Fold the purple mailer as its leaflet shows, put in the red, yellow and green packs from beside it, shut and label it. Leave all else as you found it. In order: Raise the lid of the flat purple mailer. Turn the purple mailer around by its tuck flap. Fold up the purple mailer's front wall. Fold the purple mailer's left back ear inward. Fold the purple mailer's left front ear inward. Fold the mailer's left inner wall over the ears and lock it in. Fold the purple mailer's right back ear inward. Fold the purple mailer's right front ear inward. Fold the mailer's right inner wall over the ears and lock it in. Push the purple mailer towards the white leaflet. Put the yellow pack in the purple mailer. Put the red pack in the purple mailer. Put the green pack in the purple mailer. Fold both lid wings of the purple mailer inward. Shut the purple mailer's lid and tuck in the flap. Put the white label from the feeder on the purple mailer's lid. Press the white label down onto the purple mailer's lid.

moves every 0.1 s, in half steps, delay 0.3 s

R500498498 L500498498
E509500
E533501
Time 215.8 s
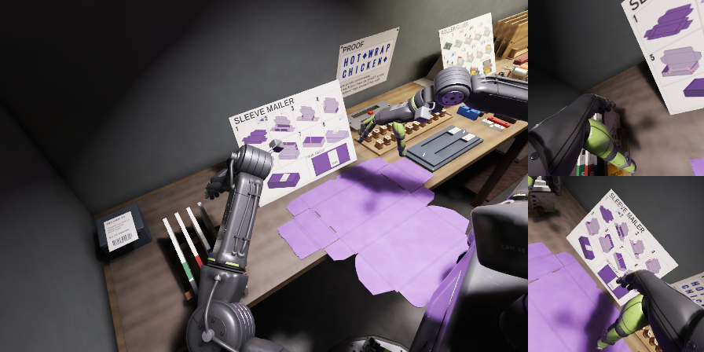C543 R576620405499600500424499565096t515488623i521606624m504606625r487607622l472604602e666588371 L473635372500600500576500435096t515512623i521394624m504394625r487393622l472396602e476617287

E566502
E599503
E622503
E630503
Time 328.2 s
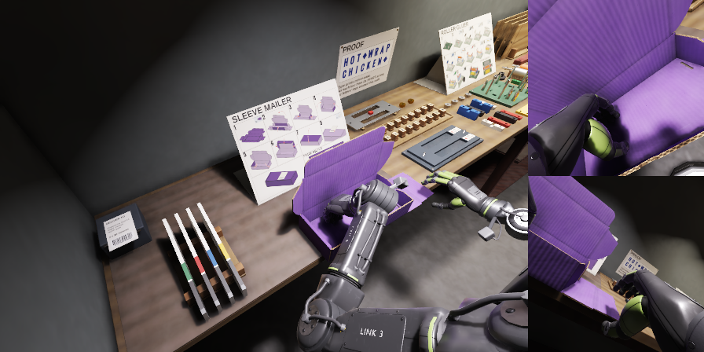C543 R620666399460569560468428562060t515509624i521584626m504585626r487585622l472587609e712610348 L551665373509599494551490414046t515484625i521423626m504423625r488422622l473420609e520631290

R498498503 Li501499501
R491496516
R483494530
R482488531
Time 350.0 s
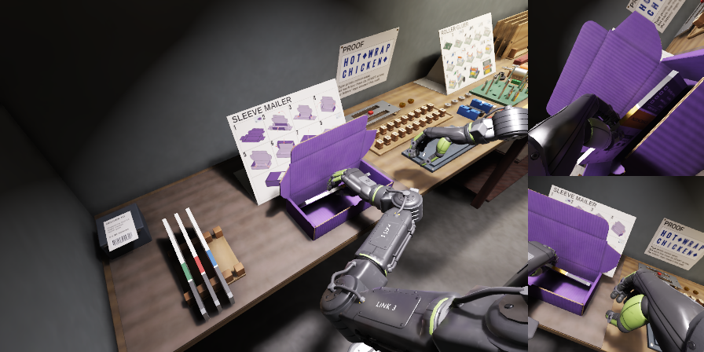C543 R607636409462593497453483587022t515528624i521565625m504565626r487566621l473568609e711583372 L547654397446576537531558425005t514463625i521443625m504443625r488444622l472446610e532632300

hold
L500502497491512486500t499488496i500507498m500502499r500501499
L500506497480524473500t500497500i500502500m500501500r500501500
L498510496477518471500t500501500i500499500m500498500r500498500l500498500
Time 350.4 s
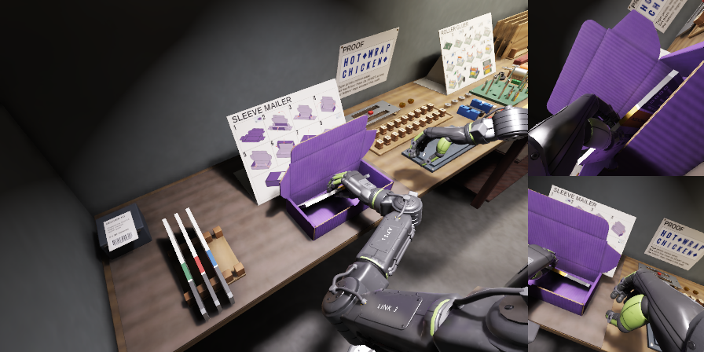C543 R607636409462593497453483587022t515528624i521565625m504565626r487566621l473568609e710583372 L547656397445575537531560426005t514463625i521443625m504443625r488445622l472446610e533632299

L500516497478508476500t500503499i500497499m500496500r500495501l500496500e484490505
L500522497481498481500t500506499i500494499m500492500r500491500l500492500
L500522497482492484500t500511498i500488499m500488500r500490500l500487500
L502520494479492487500t500510498i500488499m500491500r500491500l500490500
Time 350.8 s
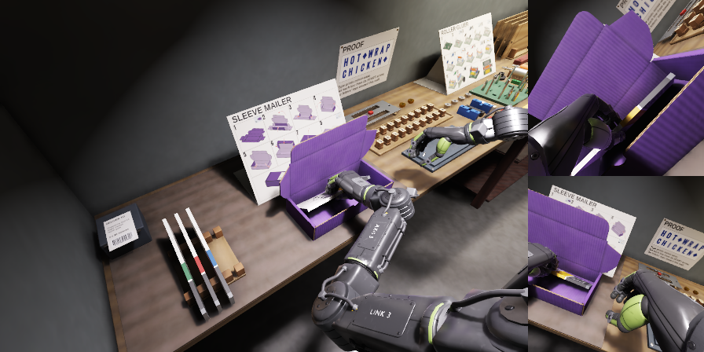C543 R607636409462593497453483587022t515528624i521565625m504565626r487566621l473568609e710583372 L548659396465589530531542415012t514467625i521440626m504442625r488443621l472445610e527631297

L502512491477492488500t500508498i500491499r500493500l501492500
L502496487477494488500i500499500l500494500
L504474488479496487500t501494500i500501501m500501500r500502500l500499500
L500436493486500492500t501486499i500505500m500503499r499500500l500498500
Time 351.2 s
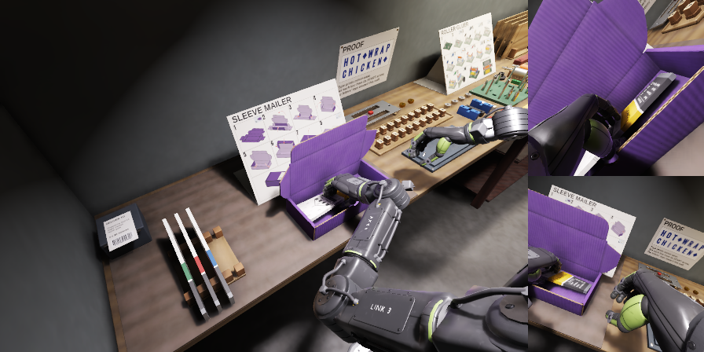C543 R607636409462593497453483587022t515528624i521565625m504565626r487566621l473568609e711583372 L549664395473595514540524411036t515480623i521426624m504430625r488432622l473432610e530630300

L497404500492504497500t501481498i500507499m500504499r500499500e484468535
L496400502496506499500t500501501i500503500m500499500r500498500
L494418501498506499500t500503501i500501500m500499500
L498454499498504499500t499510502i500498501m500498501
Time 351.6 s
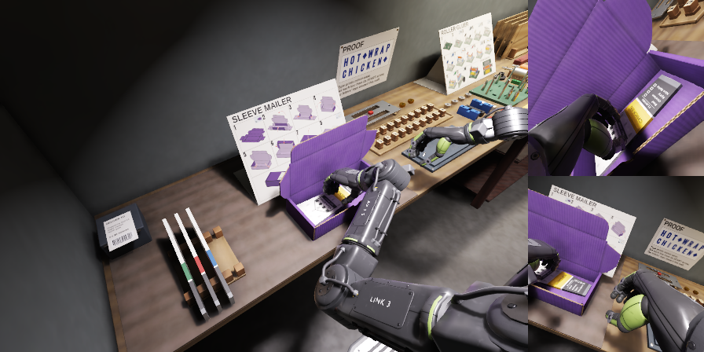C543 R607636409462593497453483587022t515528624i521565625m504565626r487566621l473568609e711583372 L549652393479598504541512409021t516468622i521431625m504433624r487431622l473429610e529626306

L498482499
hold
hold
hold
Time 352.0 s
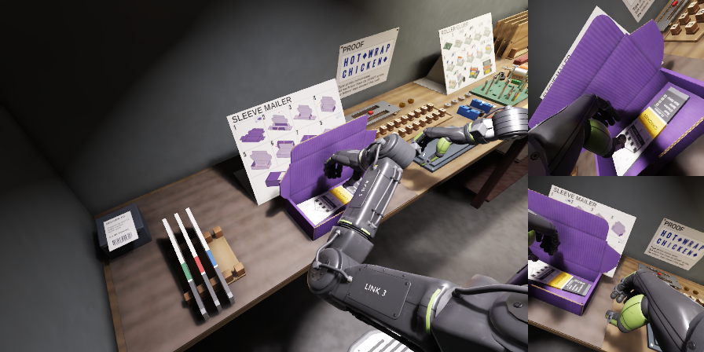C543 R607636409462593497453483587022t515528624i521565625m504565626r487566621l473568609e711583372 L549641394480598503538510408028t515473624i521431625m504431625r487430622l473428610e527623309

hold
hold
L498498496
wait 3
L471492479499510494500t500495500i500505500m500505500r500505500l500504500
L441486459499524487500
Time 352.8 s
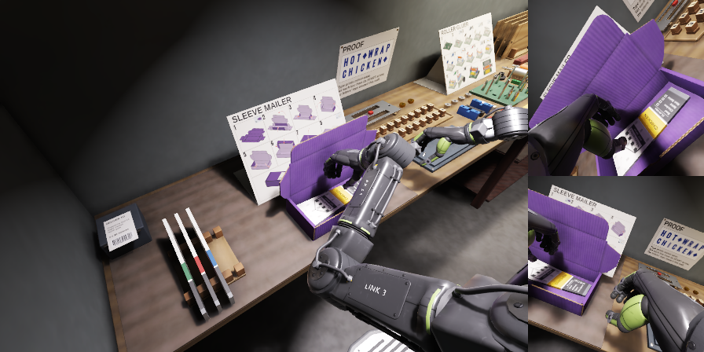C543 R607636409462593497453483587022t515528624i521565625m504565626r487566621l473568609e711583372 L549641394480598503538510408030t515476624i521430625m504431625r487430622l473428610e527623310

L413480439501534481500t500495500i500505500m500505500r500505500l500504500
R498496496500500500500 L397478427501542478500i500502500m500501500l500503500e396484391
L391476422501546478500t501493498i500504499m500502499
L390474424501546478500t500498500i500502500m500501500
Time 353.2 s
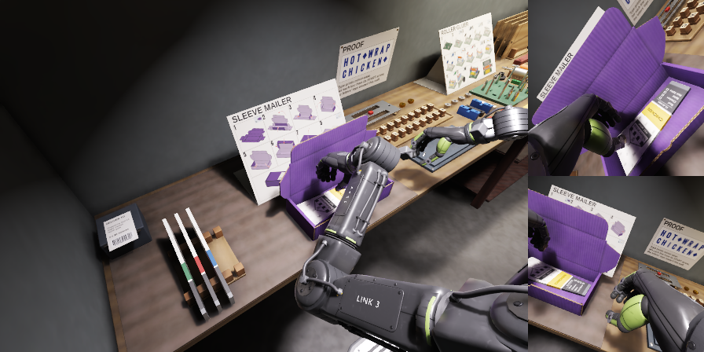C543 R607636409462593497453483587022t515528624i521565625m504565626r487566621l473568609e711583372 L541639388486599504528508404022t515472624i521435625m504435625r488434622l473432610e520623304

L389476428501546481500t501494498i500504499m500502499
R501500498 L387482431502546487500t500501500i500501500m501500500
L385490437504546495500t500503501i500498500m500499500
L382498441508546503500m500499501
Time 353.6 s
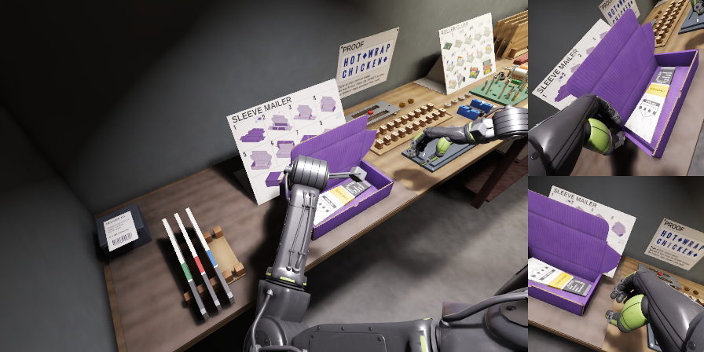C543 R607636409462593497453483587022t515528624i521565625m504565626r487566621l473568609e711583372 L518635372503600507495507400015t515467623i521438625m504437625r488436622l473434610e500617279

L383504446511546513500
L382512451511546518500
L383514453513546522500
L383516453514546525500
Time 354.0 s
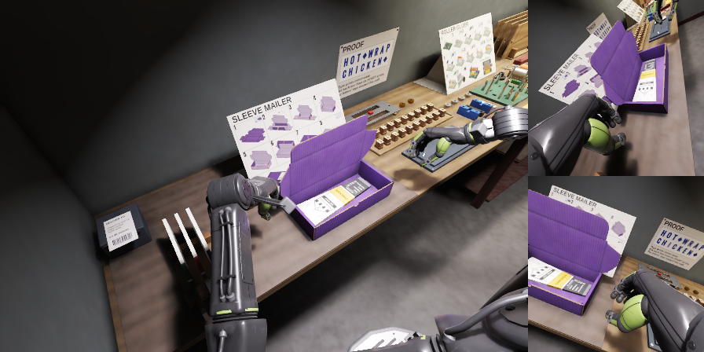C543 R607636409462593497453484587022t515528624i521565625m504565626r487566621l473568609e711583372 L489634358505599510458511410018t515470624i521437625m504437625r488436622l473434610e490606262

L383516453514546525500
L384516455512544524500
L401512462512538521500
L425510470509530519500
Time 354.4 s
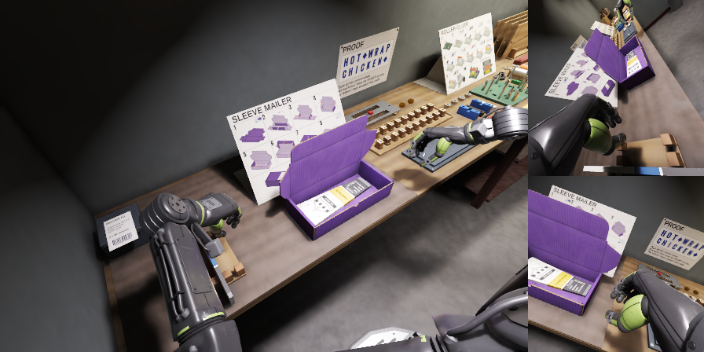C543 R607636409462593497453483587022t515528624i521565625m504565626r487566621l473568609e711583372 L463638349494598520429510430018t515470624i521437625m504437625r488436622l473434610e487602264

L459506482503518512500
hold
hold
hold
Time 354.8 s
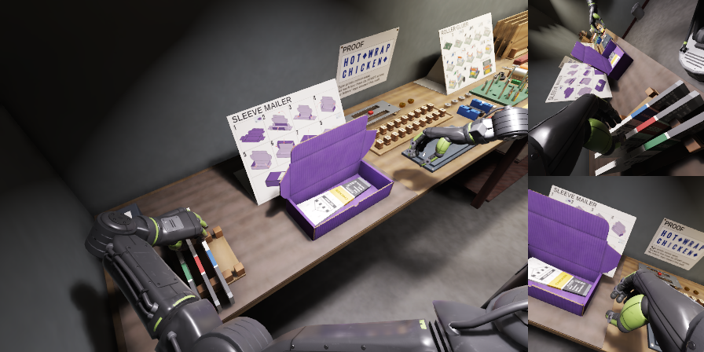C543 R607636409462593497453484587022t515528624i521565625m504565626r487566621l473568609e711583372 L446640343488595529415506448018t515470624i521437625m504437625r488436622l473434610e485596272

hold
hold
hold
L503498500
hold
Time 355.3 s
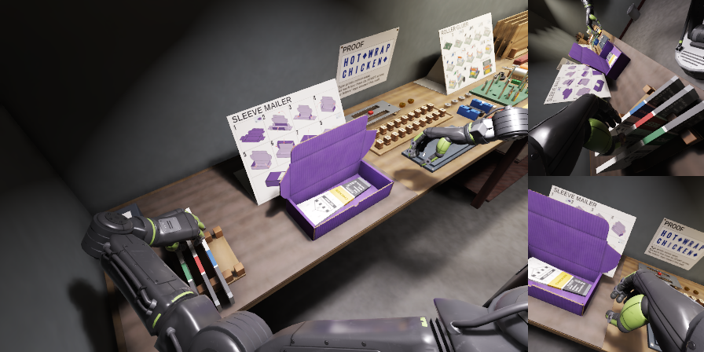C543 R607636409462593497453484587022t515528624i521565625m504565626r487566621l473568609e711583372 L446640343488595529414505448018t515470624i521437625m504437625r488436622l473434610e485596272

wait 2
L506512502
L506528505
L505534504
L503532502
L503532500
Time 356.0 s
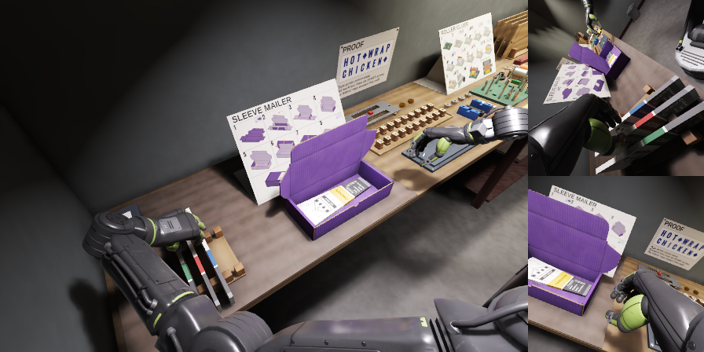C543 R607636409462593497453483587022t515528624i521565625m504565626r487566621l473568609e711583372 L447642344488595529414505449018t515470624i521437625m504437625r488436622l473434610e486597273

L502530497
L501516498
hold
L501508498m500498501
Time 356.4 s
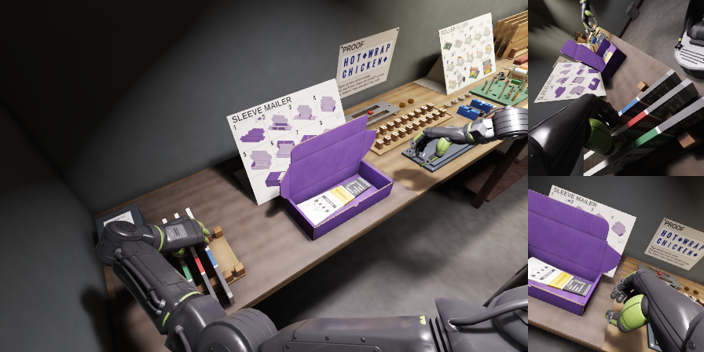C543 R607636409462593497453484587022t515528624i521565625m504565626r487566621l473568609e711583372 L447650344488595529414505448018t515470624i521437625m504437625r488436622l473434610e487599275

hold
Lt500495500i500504500m500503501r500505500l500506500
hold
L501510498t500495500i500504500m500504500r500505500l500506499
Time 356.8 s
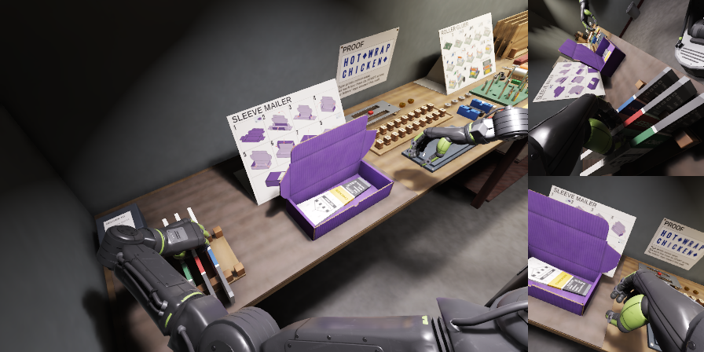C543 R607636409462593497453483587022t515528624i521565625m504565626r487566621l473568609e711583372 L447650344488595530415505448018t515470624i521437625m504438625r488436622l473434610e487599275

L501512498t500495500i500504500m500504500r500505500l500506499
L501510498t500501500i500504501m500499501r500505500l500505500
L501484498i500504500r500505500l500504500
L501454498t500500499i500506500r500500499l500504500
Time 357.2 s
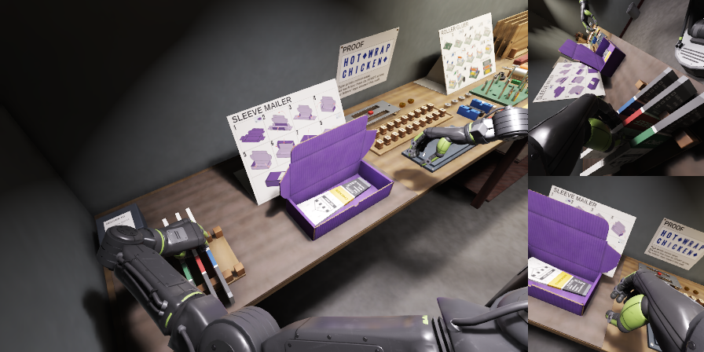C543 R607636409462593497453483587022t515528624i521565625m504565626r487566621l473568609e711583372 L447650344488595530414506449009t515466625i521441625m503443625r487442622l473442609e487599276

L501424498t500494499i500503499m501501500r500501499
L502412497t501488497i500505498m501503499r500501500l500501500
L504408498t501483495i500506497m500505498r500501500
L508414499501498498500t500497501i500502501m500505500r500504500
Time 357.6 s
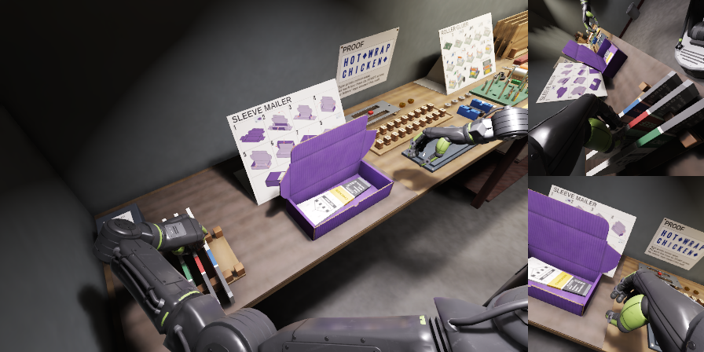C543 R606636409462593497453484587022t515528624i521565625m504565626r487566621l473568609e711583372 L447642344488595529414505449006t515466624i521447626m504442626r487445621l473447609e486597273

L533434509504486498500r500503500e496494462
L560454519508472499500t500499501m500503501e504518434
L582474523511462498500t501494498i500505498m500502499
L597488527514456498500t501487495i499507497m500503498
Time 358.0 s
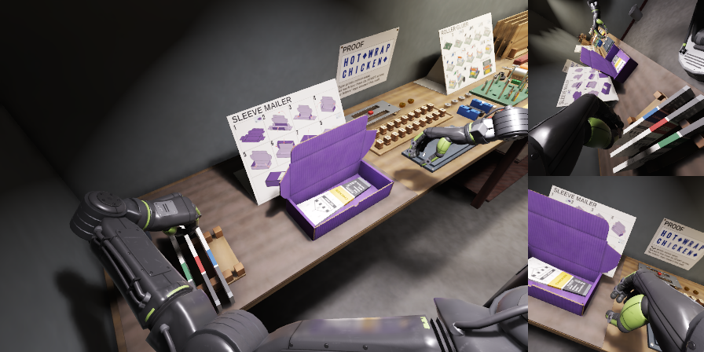C543 R607636409462593497453484587022t515528624i521565625m504565626r487566621l473568609e711583372 L450625345487595529417505445000t515459625i521448626m504447625r487448621l473447609e484593269

L606498531515452496500t501495499i500503499m500501500
L616502535515450496500t501496499
L620502539515448496500
L622502543516450495500t501497499e525548506
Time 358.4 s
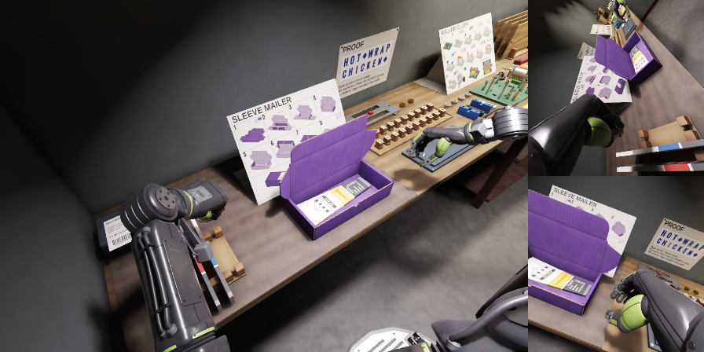C543 R607636409462593497453484587022t515528624i521565625m504565626r487566621l473568609e711583372 L468622351478592532439512422000t514457624i521448626m504449625r487449621l473447609e487599252

L620504546518452496500e540578544
L616508551515454496500e555596578
L615508557514456498500e573598603
L611508562513458499500
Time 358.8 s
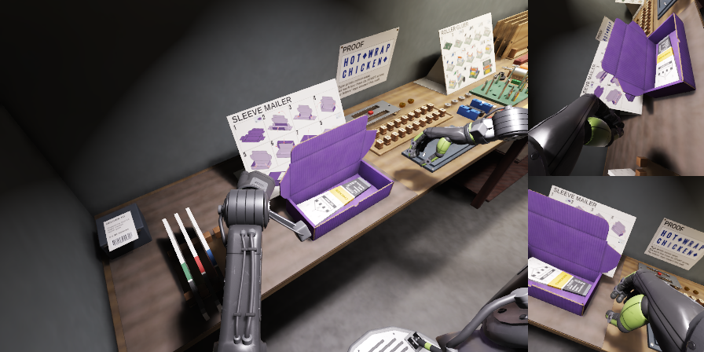C543 R607636409462593497453484587022t515528624i521565625m504565626r487566621l473568609e711583372 L494623360468589532471523407000t515458624i522448626m504449625r487449621l473447609e493610253

L610510563513462499500
L609514565510464500500
L606516565510466500500e605536604
L606516565510466500500e586510598
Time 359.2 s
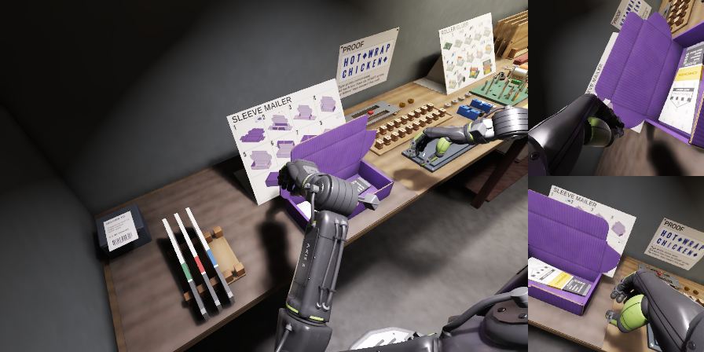C543 R607636409462593497453484587022t515528624i521565625m504565626r487566621l473568609e711583372 L515625372462588529498531405000t515458624i522448626m504449625r487449621l473447609e506625270

L601514562510468500500e585498590
L585510553510474500500e583494573
L566508539507480500500e562490558
L535504520503488500500e529488534
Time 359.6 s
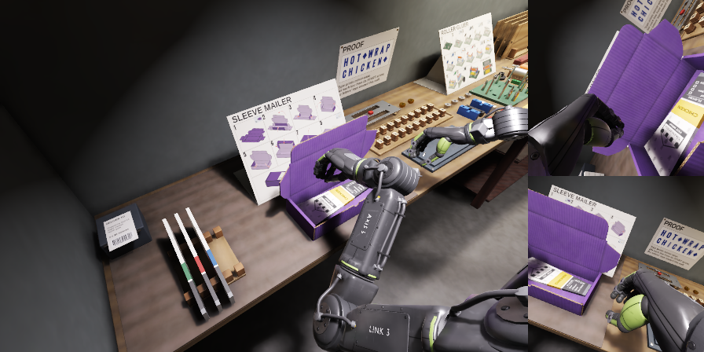C543 R607636409462593497453483587022t515528624i521565625m504565626r487566621l473568609e711583372 L541629388455586524525538411000t515458624i522448626m504449625r487449621l473447609e532633297

L509500504501496498500
hold
L498498496
hold
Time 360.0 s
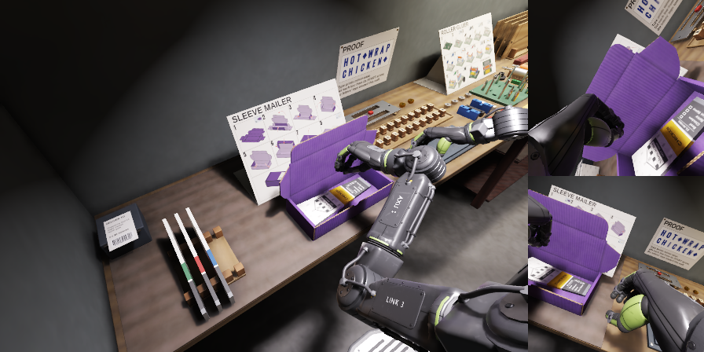C543 R607636409462593497453483587022t515528624i521565625m504565626r487566621l473568609e710583372 L550631394453585521534540415000t515458624i522448626m504449625r487449621l473447609e541631305

hold
hold
hold
hold
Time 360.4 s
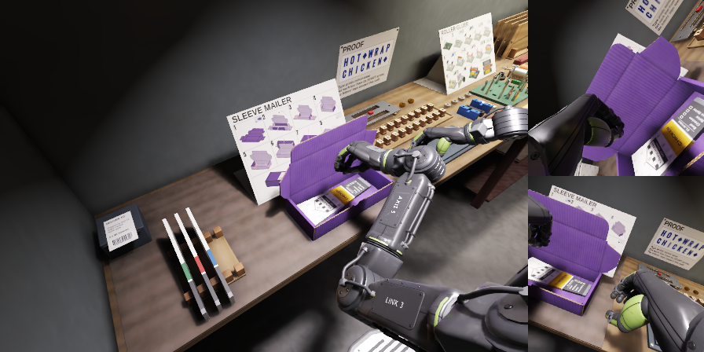C543 R607636409462593497453484587022t515528624i521565625m504565626r487566621l473568609e711583372 L550631394453586522534540415000t515458624i522448626m504449625r487449621l473447609e541631305

hold
Lt500497499i499503499
hold
hold
Li500503499
hold
Lt501496499
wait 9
Lt501497499
hold
hold
hold
hold
hold
Lt501496499
hold
hold
Lt500497499
hold
hold
Lt501497499
Lt501496499
hold
hold
hold
hold
hold
Lt501497499
hold
hold
hold
L468498479494512491500i500502499m500500499
L438496459490526480500t500502500i500496501m500496500r500496500l499496500
L411494442486536472500t500508500i500495499m500491500r500492500l499491500
L400492434482542467500t500511500i500490499m500489500r500490500l499490500
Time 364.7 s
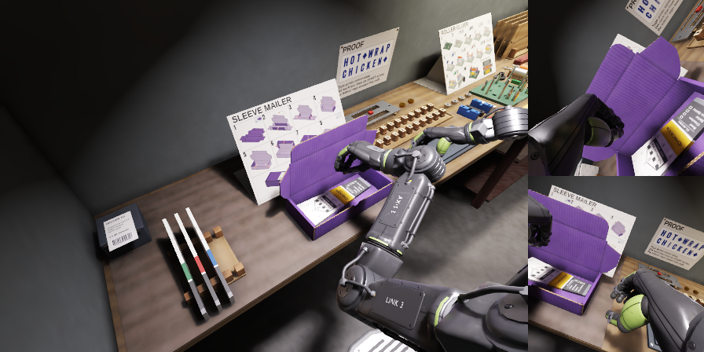C543 R607636409462593497453484587022t515528624i521565625m504565626r487566621l473568609e711583372 L550631393454586522533539414000t515458624i521448626m504449625r487449621l473447609e538632303

L398490432482544467500i500488500r500491500l500493500
L401490435482544467500i500493500l501495500e411470425
L400494434483546470500m500498500e419462428
L393498433485548474500e424454434
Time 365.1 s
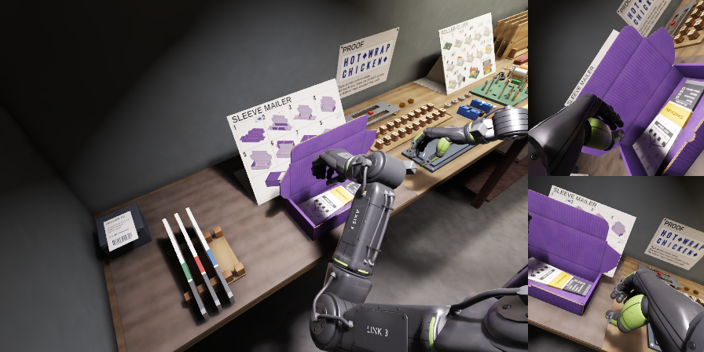C543 R607636409462593497453483587022t515528624i521565625m504565626r487566621l473568609e711583372 L531630381479596521515524404011t515466624i522441625m504440625r487440621l472438609e518630286

L386500436489548482500e436452445
R500496497500500500500 L382504441496548492500t500501500e451454459
L383512443502548504500e461460472
L384518449507548515500
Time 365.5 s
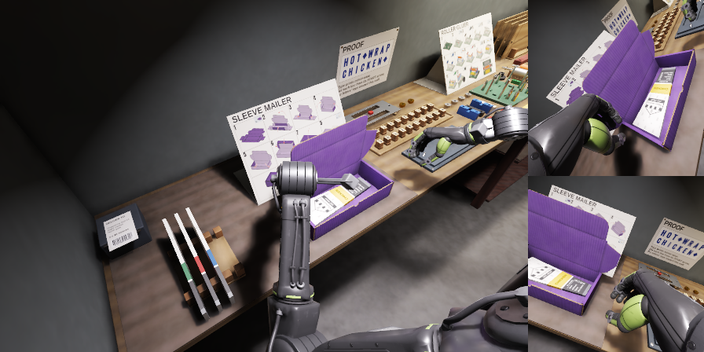C543 R607636409462593497453484587022t515528624i521565625m504565626r487566621l473568609e711583372 L509630367504599511484512402017t515469624i521437625m504437625r487436621l473434609e502621272

L384522452510548520500
L384522455513546522500
L383526453514546525500
L383526453514546525500
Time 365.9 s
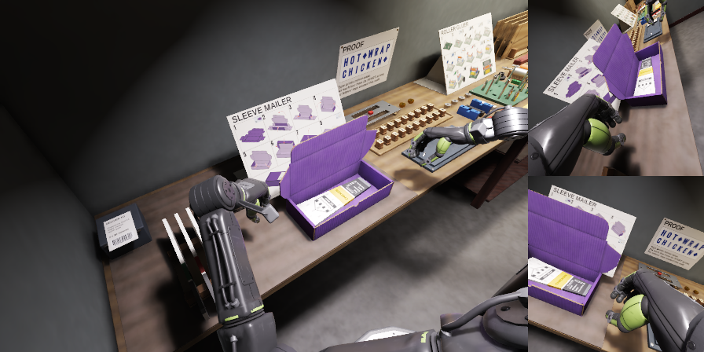C543 R607636409462593497453484587022t515528624i521565625m504565626r487566621l473568609e711583372 L483633356503599512450512414018t515470624i521437625m504437625r487436621l473434609e494613267

L392522458512542524500
L412518465510534520500
L442512475507522515500
L477504488502510507500
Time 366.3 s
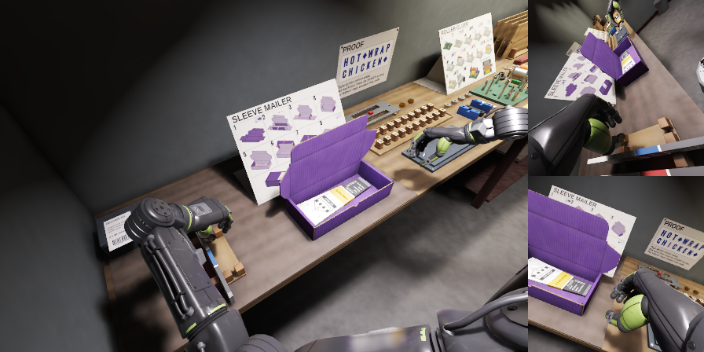C543 R607636409462593497453484587022t515528624i521565625m504565626r487566621l473568609e711583372 L457639347492597523423509437018t515470624i521437625m504437625r487436621l473434609e489604271

hold
hold
L501500498
hold
